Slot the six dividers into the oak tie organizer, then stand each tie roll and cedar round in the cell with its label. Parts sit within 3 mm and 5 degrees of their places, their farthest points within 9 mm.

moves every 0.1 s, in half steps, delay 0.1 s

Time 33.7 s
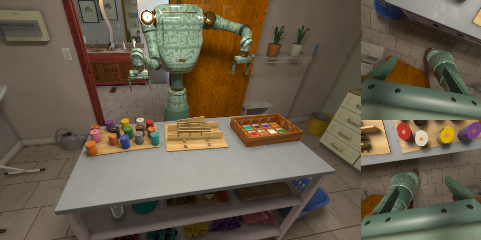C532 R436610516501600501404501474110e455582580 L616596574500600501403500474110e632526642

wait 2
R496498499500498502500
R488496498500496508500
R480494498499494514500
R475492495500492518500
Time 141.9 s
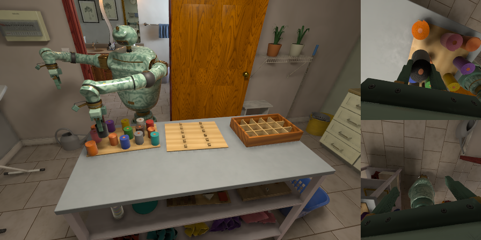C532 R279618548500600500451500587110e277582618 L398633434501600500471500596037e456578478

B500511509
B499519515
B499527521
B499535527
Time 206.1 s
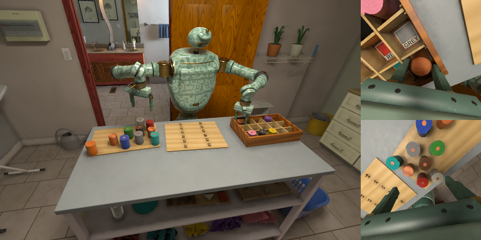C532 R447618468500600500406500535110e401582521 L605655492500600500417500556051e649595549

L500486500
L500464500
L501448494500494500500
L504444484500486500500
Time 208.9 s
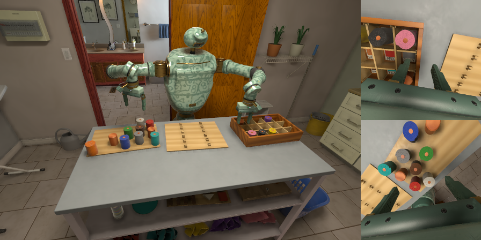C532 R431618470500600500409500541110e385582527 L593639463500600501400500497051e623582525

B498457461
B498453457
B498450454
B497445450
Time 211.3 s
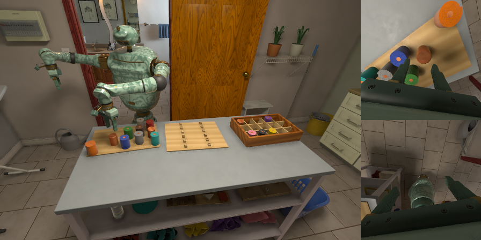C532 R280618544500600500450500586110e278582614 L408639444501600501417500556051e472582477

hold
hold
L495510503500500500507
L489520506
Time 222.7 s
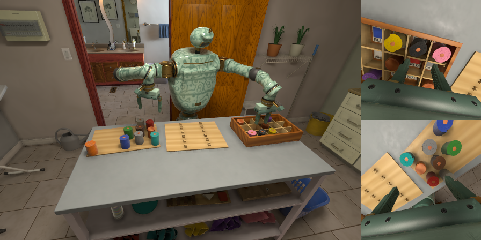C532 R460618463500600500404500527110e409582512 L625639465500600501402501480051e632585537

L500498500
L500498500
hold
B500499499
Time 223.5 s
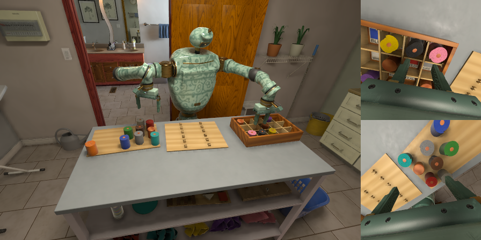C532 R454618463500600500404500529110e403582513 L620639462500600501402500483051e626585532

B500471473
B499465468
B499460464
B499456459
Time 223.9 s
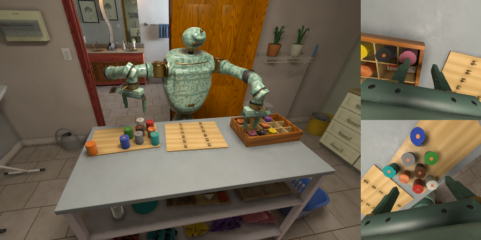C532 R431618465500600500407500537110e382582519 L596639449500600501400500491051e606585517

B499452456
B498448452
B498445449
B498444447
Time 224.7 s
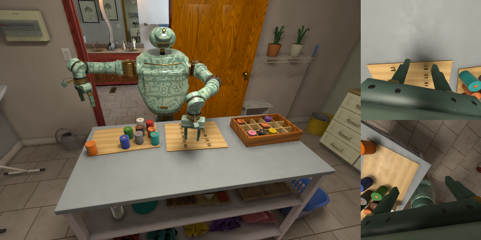C532 R353618484500600500422500563110e321582552 L506639421501600501402500521051e534585483

B498442446
B498443447
B498445449
B498448452
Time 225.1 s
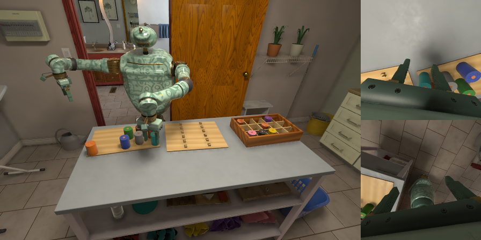C532 R314618504500600500433500574110e294582575 L455639417501600501407500536051e494585474

B498452455
B499455458
B499460463
B499464468
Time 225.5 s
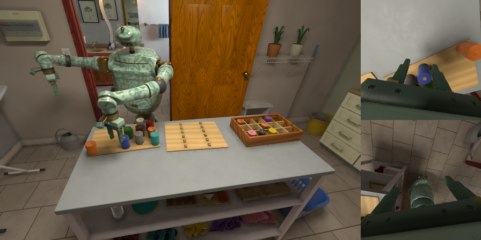C532 R285618525500600500443500582110e276582597 L413639421501600500412501548051e461585471

B500470472
B500476477
B500482483
B500488489
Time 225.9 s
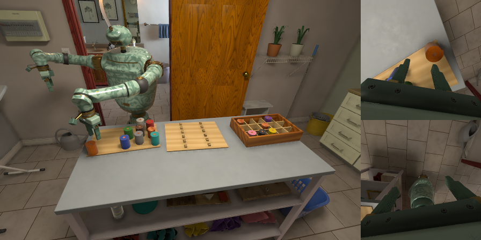C532 R269618539501600500450500587110e267582610 L389639425501600500416501555051e442585472

B500494495
hold
hold
hold
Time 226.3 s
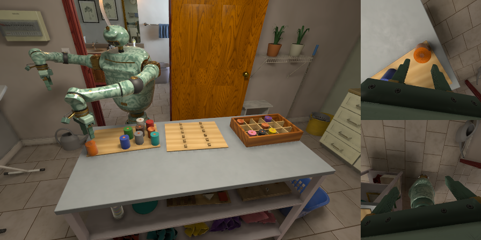C532 R266618542500600500451500587110e265582612 L385639426501600500417501556051e440585472

hold
L494518499500500500511
L491536496
L493542495
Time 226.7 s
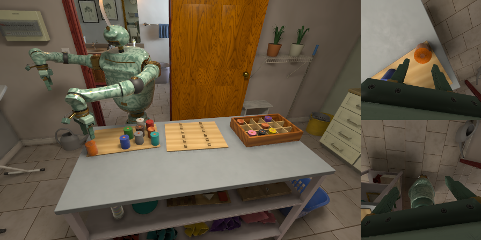C532 R266618542500600500451500587110e265582612 L384642426501600501417500556062e438587472

L493536497
L498520498
L500506500
hold
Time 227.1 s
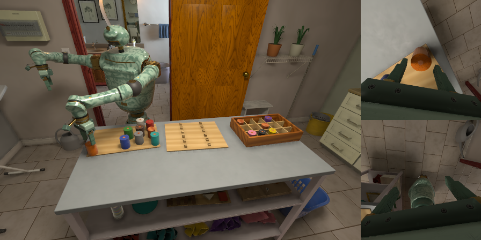C532 R266618542500600500451500587110e265582612 L383648425501600501417500556062e436590473

hold
L502510502
L502522502
L502530502
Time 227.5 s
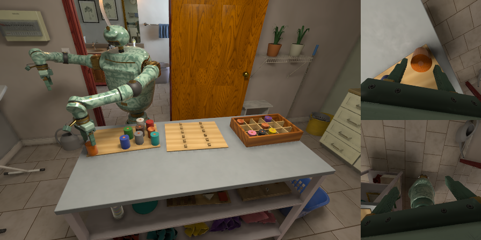C532 R266618542500600500451500587110e265582612 L383651425501600500417500556062e437591473

L500532500
L500530502
L500526502
hold
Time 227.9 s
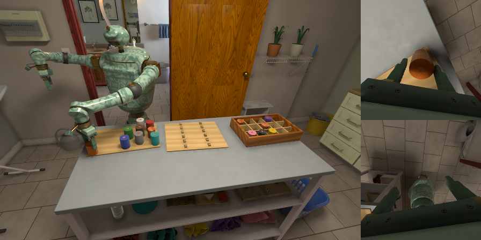C532 R266618542500600500451500587110e265582612 L383657425501600500417500556062e436594474

L500504500
hold
hold
L500500502498500500479
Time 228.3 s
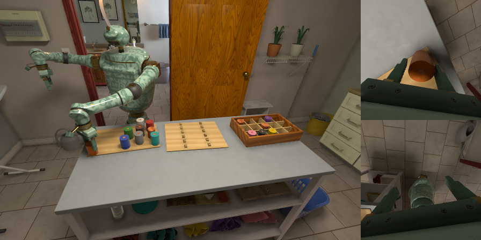C532 R266618542500600500451500587110e265582612 L383658425501600500417500556062e436595474

hold
hold
hold
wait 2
L500476500
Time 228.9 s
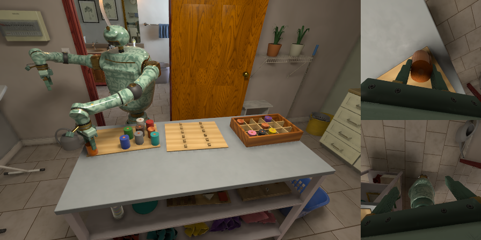C532 R266618542500600500451500587110e265582612 L383658425501600500417501556041e437595473

L500452500
L502428502
L503418503500502500500
L507426503500512500500
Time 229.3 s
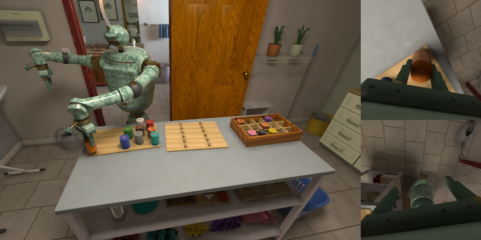C532 R266618542500600500451500587110e265582612 L383647425501600499417501556041e438588472

L509450504500522500500
L511468504502530500500
L511480504502534500500
L511486504500536500500
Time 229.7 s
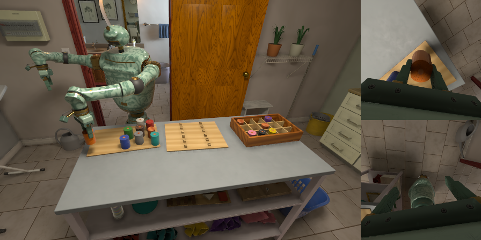C532 R266618542500600500451500587110e265582612 L385637426500600500428500569041e441585472

L511488504500536500500
L511490504500536500500
L511490504500536500500
L513492503500536500500
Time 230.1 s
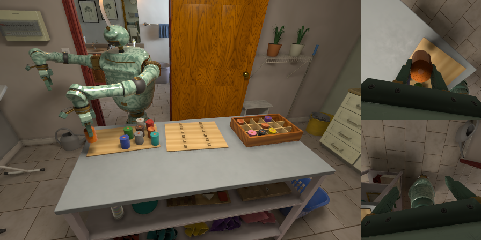C532 R266618542500600500451500587110e265582612 L387635426500600500449500586041e444585471

L513492505502536500500e514496499
L515494505502536500500
L515494505500536498500
L515494505500536500500
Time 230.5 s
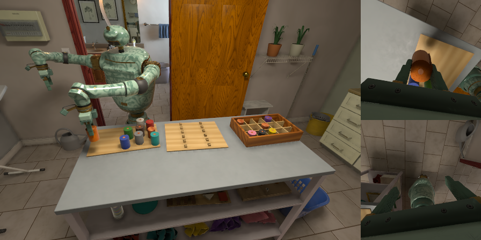C532 R266618542500600500451500587110e265582612 L390633427500600500474500597041e447585471

L518494506500534500500
L522496507500526500500
L526498507500516500500
L517498504500508500500
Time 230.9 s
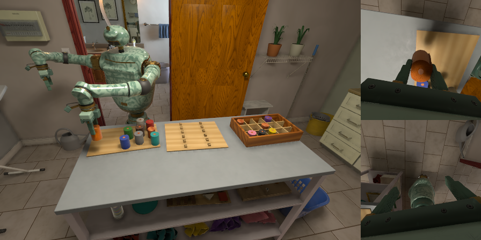C532 R266618542500600500451500587110e265582612 L394633428500600500496500600041e453586471

L507498503
hold
hold
L500498502500500500497
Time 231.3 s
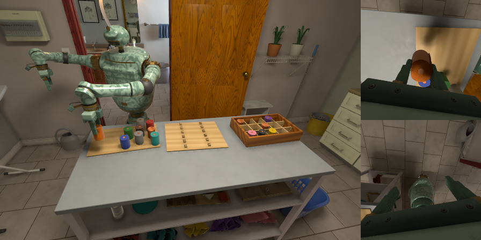C532 R266618542500600500451500587110e265582612 L396633428500600500498500600041e454586471

L502498502500500500496 B500504503
B500510509
L504500499 B500517517
B500524523
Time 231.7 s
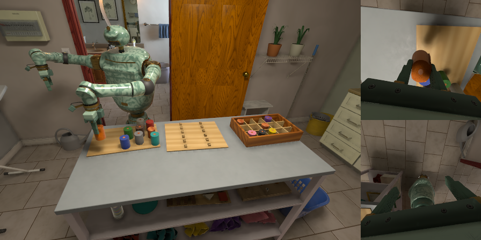C532 R269618539501600500450500586110e268582607 L401632428500600500496500600038e460586471

B500531530
B499537535
B499543542
B499549547
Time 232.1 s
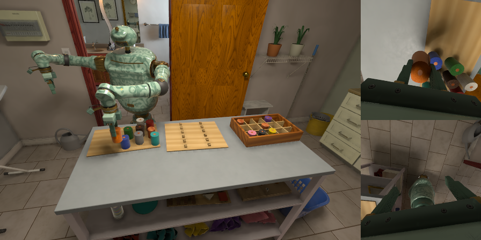C532 R288618521500600500442500581110e282582588 L429633423500600500487500599038e487586472

B498555552
B498558555
B498562559
B497566563
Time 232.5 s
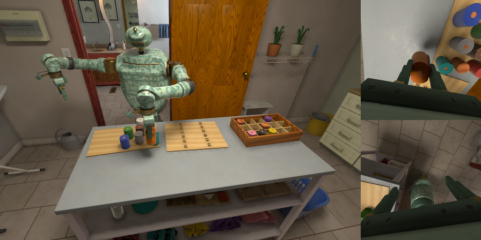C532 R323618497500600500430500571110e307582560 L478633422500600500472500596037e528586480

B497567564
B497569566
B497569566
B497571568
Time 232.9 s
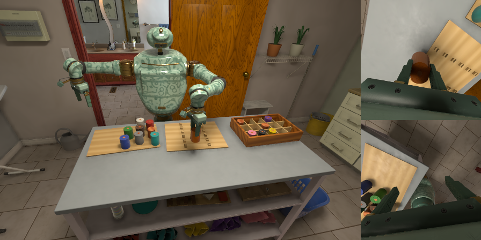C532 R370618475500600500417500556110e343582534 L536633431500600500454500589037e575586498

B497570567
B497568565
B497566564
B497562560
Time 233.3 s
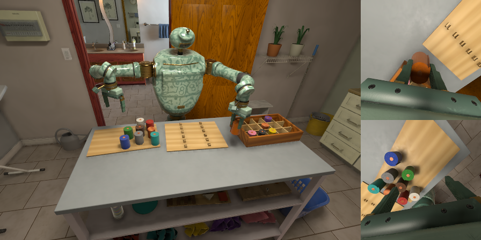C532 R422618462500600500408500539110e383582515 L594633452500600500437500578037e618586525

B498559556
B498555552
B498551549
B499545543
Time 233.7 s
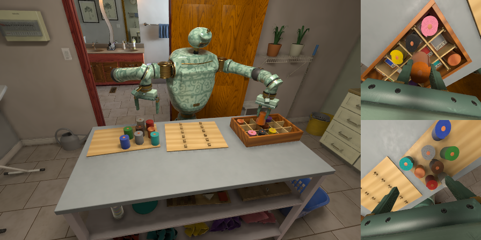C532 R467618460500600500403500523110e418582506 L637633478500600500425500566037e648586553

B500540538
B500533532
B499527526
B500520519
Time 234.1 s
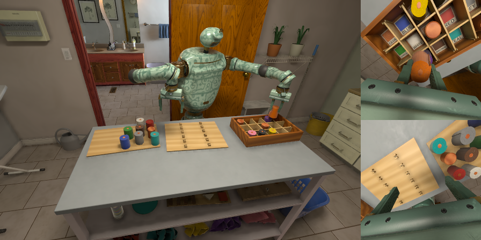C532 R496618462500600500401500513110e440582503 L664633499500600500418500558037e665586572

B500513512
hold
hold
hold
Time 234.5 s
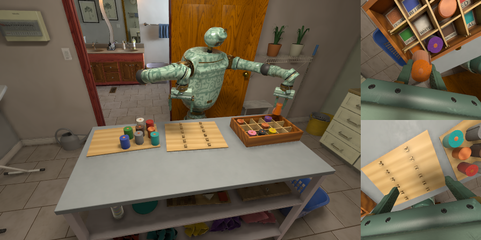C532 R504618463500600500400500510110e445582502 L670633505500600500417500555037e668586577

hold
hold
hold
hold
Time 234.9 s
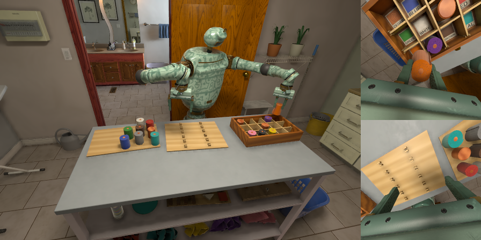C532 R503618463500600500400500510110e445582502 L670633505500600500417500555037e668586577

hold
hold
hold
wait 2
L511510502
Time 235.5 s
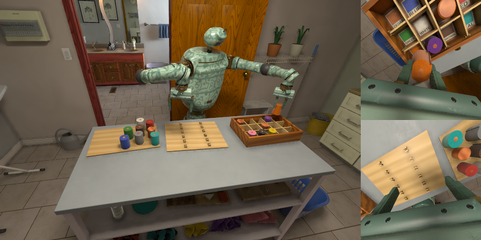C532 R503618463500600500400500510110e445582502 L670633505500600500417500555037e668586577

L523522505
L523540505
L517554505
L509562502
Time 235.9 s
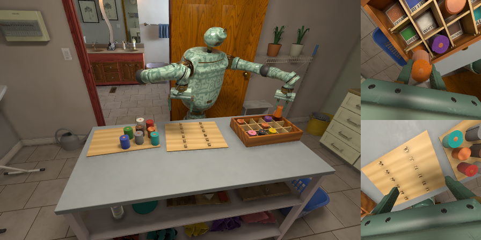C532 R503618463500600500400500510110e445582502 L674641506500600501417500555037e668591577

L504564501
L500558500
L499550501
L499536501
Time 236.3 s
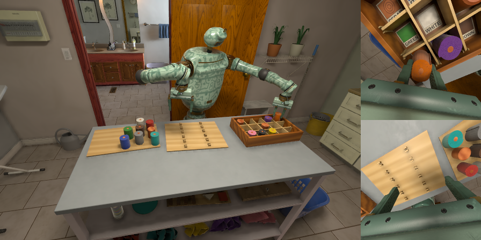C532 R503618463500600500400500510110e445582502 L675654506500600501417499555037e667598578

L500526500
hold
L499504501
hold
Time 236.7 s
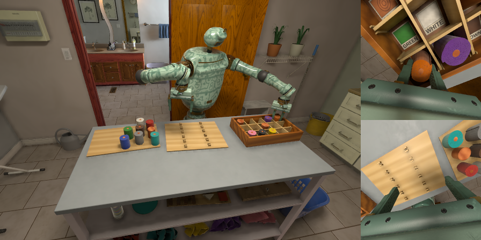C532 R503618463500600500400500510110e445582502 L674657506500600500417500556037e667600578

hold
L500498500500500500513
hold
hold
